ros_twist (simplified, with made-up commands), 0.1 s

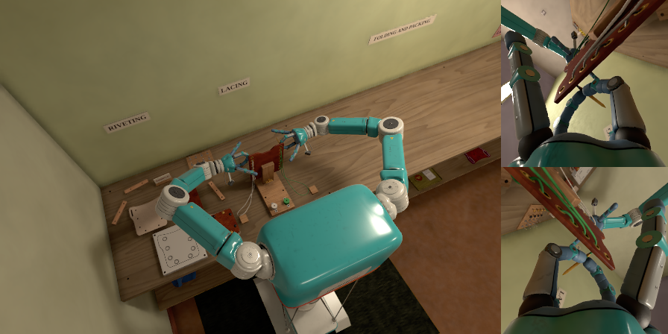R 499 -72 234, 1 99 -14, 1 14 99, 0, tips 0 -6 112, 90 0 113, 0 6 112, -92 0 113. L 499 81 234, 0 -99 -14, -1 14 -99, 0, tips 0 6 111, 91 0 113, 0 -7 112, -91 0 113. Base. Camera -244 330 1379, 51 -17 -84, -40 -92 -5

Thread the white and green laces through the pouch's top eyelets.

right_twist: {linear: {x: 0.000, y: 0.000, z: 0.000}, angular: {x: 0.00, y: 0.00, z: 0.00}}
right_gripper: {position: 0.000}
right_thumb: {thumb_x: 0.000, thumb_y: 0.000, thumb_z: 0.000}
right_index: {index_x: 0.000, index_y: 0.000, index_z: 0.000}
right_middle: {middle_x: 0.000, middle_y: 0.000, middle_z: 0.000}
right_ring: {ring_x: 0.000, ring_y: 0.000, ring_z: 0.000}
left_twist: {linear: {x: 0.000, y: 0.000, z: 0.000}, angular: {x: 0.00, y: 0.00, z: 0.00}}
left_gripper: {position: 0.000}
left_thumb: {thumb_x: 0.000, thumb_y: 0.000, thumb_z: 0.000}
left_index: {index_x: 0.000, index_y: 0.000, index_z: 0.000}
left_middle: {middle_x: 0.000, middle_y: 0.000, middle_z: 0.000}
left_ring: {ring_x: 0.000, ring_y: 0.000, ring_z: 0.000}
cmd_vel: {linear: {x: 0.000, y: 0.000}, angular: {z: 0.00}}
